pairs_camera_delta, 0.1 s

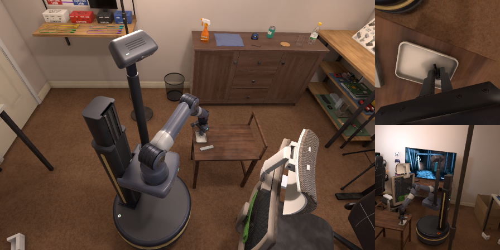R 111 69 1656, -3 67 74, -63 -59 51, 15. Base. Camera 1783, 4 -67 -74

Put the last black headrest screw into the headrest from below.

position x=+0 y=-7 z=-9 | base forward=+0 left=+0 turn_left=+0.0
